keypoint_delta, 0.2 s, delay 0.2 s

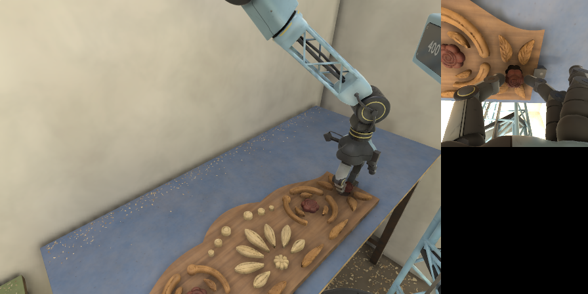R 387 594 644, 2 100 0, 77 -2 64, 38, tips 0 -31 176, 30 112 167, 0 30 178, -30 110 168. Base. Camera 661, -2 56 83, 100 4 0

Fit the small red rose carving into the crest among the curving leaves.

R497515502513499509490500490t500503499i500500500m500496499r500500500 B500500500
